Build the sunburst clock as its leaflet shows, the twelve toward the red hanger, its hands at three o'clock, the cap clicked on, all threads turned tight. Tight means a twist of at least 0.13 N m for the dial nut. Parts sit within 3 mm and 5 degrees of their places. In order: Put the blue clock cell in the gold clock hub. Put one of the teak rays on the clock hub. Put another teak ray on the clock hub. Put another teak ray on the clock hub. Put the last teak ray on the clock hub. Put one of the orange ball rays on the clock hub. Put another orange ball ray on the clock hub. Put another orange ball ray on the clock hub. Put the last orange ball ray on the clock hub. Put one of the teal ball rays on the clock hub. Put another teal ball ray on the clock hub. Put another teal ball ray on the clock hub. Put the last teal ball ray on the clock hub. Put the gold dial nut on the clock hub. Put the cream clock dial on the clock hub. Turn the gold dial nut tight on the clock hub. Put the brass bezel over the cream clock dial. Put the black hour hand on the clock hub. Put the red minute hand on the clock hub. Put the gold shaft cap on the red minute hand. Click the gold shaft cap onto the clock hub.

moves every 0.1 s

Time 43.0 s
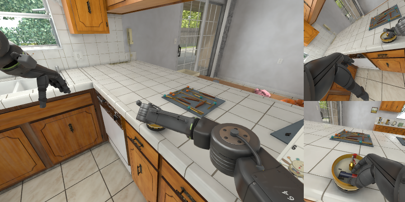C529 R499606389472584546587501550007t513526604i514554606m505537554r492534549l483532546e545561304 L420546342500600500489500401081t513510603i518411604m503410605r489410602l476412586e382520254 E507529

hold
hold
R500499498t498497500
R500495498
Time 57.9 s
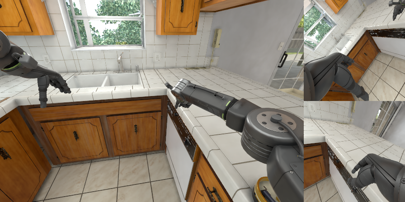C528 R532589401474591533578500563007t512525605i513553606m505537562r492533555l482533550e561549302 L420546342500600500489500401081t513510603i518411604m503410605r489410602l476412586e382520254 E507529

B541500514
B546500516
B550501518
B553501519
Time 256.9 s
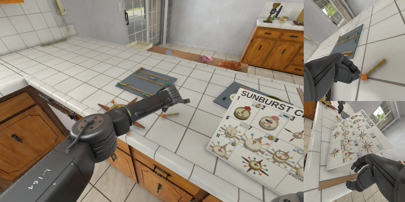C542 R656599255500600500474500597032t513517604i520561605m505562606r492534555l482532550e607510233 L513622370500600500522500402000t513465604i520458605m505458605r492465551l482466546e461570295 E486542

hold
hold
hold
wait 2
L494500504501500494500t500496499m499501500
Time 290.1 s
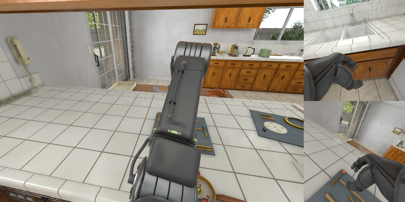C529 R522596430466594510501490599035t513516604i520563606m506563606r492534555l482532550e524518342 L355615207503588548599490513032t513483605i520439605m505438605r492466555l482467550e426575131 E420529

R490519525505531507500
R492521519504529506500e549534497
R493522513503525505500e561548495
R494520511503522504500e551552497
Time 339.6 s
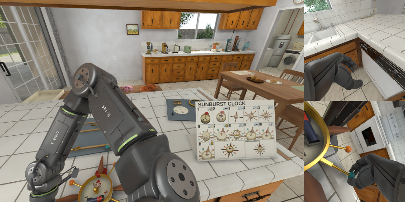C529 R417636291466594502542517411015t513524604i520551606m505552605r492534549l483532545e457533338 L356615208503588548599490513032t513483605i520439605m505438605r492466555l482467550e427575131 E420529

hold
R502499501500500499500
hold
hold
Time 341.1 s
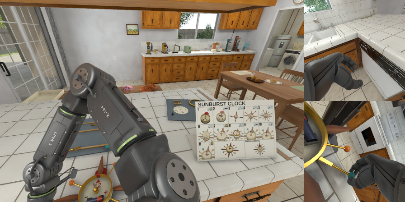C529 R416636290467594502542517411015t513524604i520551606m505552605r492534549l483532545e456533337 L356615208503588548599490513032t513483605i520439605m505438605r492466555l482467550e427575131 E420529

R504501501
R505501502
R505501503
R504500502
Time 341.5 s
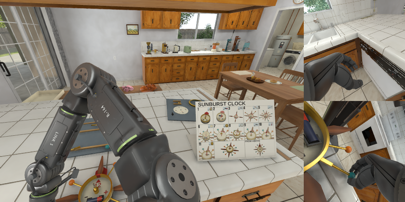C529 R417636290466594503542518411015t513524604i520551606m505552605r492534549l483532545e457533337 L356615208503587548599490513032t513483605i520439605m505438605r492466555l482467550e427575131 E420529

hold
hold
hold
R500499499
R497499496
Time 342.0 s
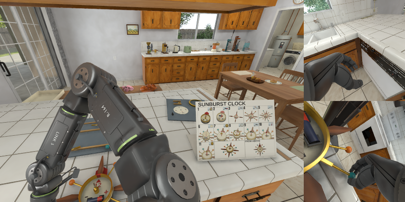C529 R417636290466594503542518411015t512525604i520551606m505552605r492534549l483532545e457533337 L356615208503587548599490513032t513483605i520439605m505438605r492466555l482467550e427575131 E420529

hold
R498500497
hold
R500499499500500501500
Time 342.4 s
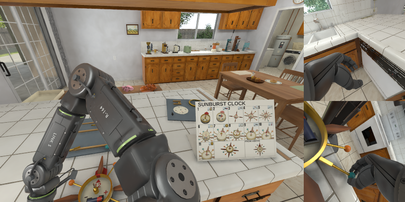C529 R416636289466594503542518411015t513524604i520551606m505552605r492534549l483532545e456533336 L356615208503588548599490513032t513483605i520439605m505438605r492466555l482467550e427575131 E420529

hold
R501499500
hold
hold
R503500502
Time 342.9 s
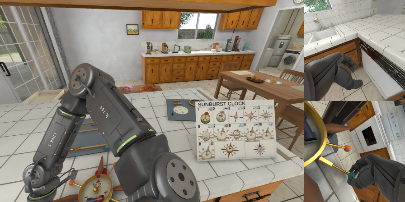C529 R416636289465594503541518411015t513524604i520551606m505552605r492534549l483532545e456533336 L356615208503588548599490513032t513483605i520439605m505438605r492466555l482467550e427575131 E420529

R504500503
R505500504
R505500504
R505500503
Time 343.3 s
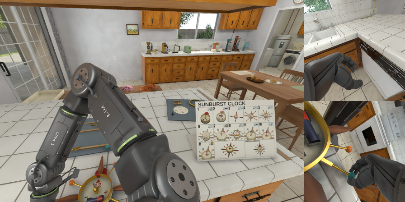C529 R417636291465594503541518411015t513525604i520551606m505552605r492534549l483532545e457533337 L356615208503588548599490513032t513483605i520439605m505438605r492466555l482467550e427575131 E420529

hold
hold
hold
R501499499
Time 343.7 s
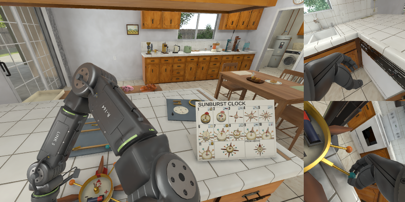C529 R417636291465594503541518411014t512525604i520551606m505553605r492534549l483532545e458533338 L356615208503587548599490513032t513483605i520439605m505438605r492466555l482467550e427575131 E420529

R499500498
R499500497
R499500498
hold
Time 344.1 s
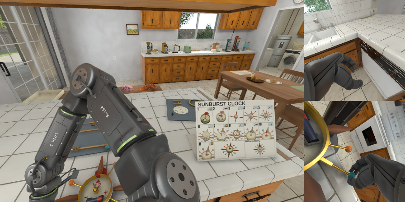C529 R417637290466594503541518411014t513525604i520551606m505552605r492534549l483532545e456533337 L356615207503588548599490513032t513483605i520439605m505438605r492466555l482467550e427575130 E420529

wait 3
R501499500
hold
hold
R500496500500499499500
R499494500
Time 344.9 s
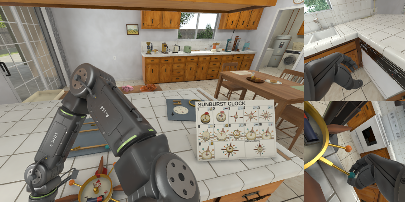C529 R416636290466594503542518411014t513525604i520551606m505552605r492534549l483532545e456533337 L356615208503588548599490513032t513483605i520439605m505438605r492466555l482467550e427575131 E420529

R499494500
hold
hold
hold
hold
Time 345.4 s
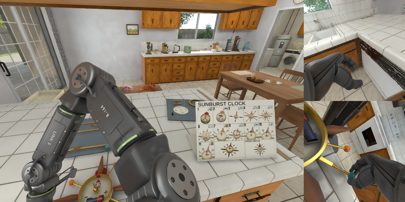C529 R416635290466594502542517411014t513525604i520551606m505552605r492534549l483532545e456532336 L356615208503588548599490513032t513483605i520439605m505438605r492466555l482467550e427575131 E420529

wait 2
R503499501
R504499502
R505500503
R505500503
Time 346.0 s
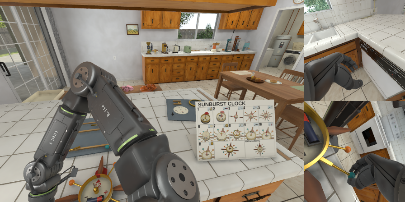C529 R417635291466594502542517411014t513525604i520551606m505552605r492534549l483532545e457532337 L356615208503588548599490513032t513483605i520439605m505438605r492466555l482467550e427575131 E420529

hold
hold
R502499501
hold
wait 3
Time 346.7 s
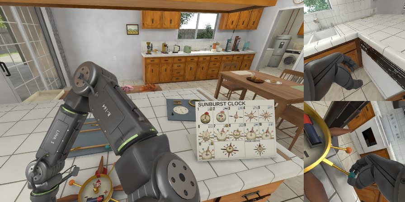C529 R417635291466594502542517411014t513525604i520551606m505552605r492534549l483532545e458532337 L356615208503588548599490513032t513483605i520439605m505438605r492466555l482467550e427575131 E420529

R503499502
R505499503
R506499504
R506500504
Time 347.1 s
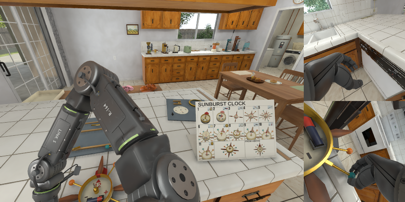C529 R418635292466594502542517411014t513525604i520551606m505552605r492534549l483532545e459532338 L356615208503587548599490513032t513483605i520439605m505438605r492466555l482467550e427575131 E420529

R506500504
R506500504
R506499505
R507499505
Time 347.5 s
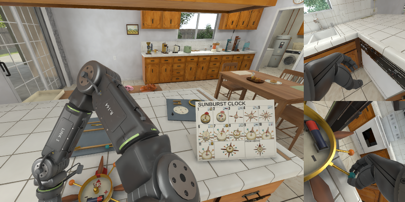C529 R420635294466594502542517411014t513525604i520551606m505552605r492534549l483532545e460532339 L356615208503587548599490513032t513483605i520439605m505438605r492466555l482467550e427575131 E420529

R507499505
R507499505501500501500
R506499504
R505499503
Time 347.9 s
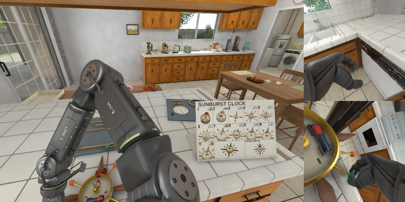C529 R421635295466594503542518411014t513525604i520551606m505552605r492534549l483532545e462531340 L356615208503587548599490513032t513483605i520439605m505438605r492466555l482467550e427575131 E420529

R504499502500500500500
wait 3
Rt501507498i499496499m500496499
Rt499500500i500499500m500499500
Rt500499500i500501500m500501500
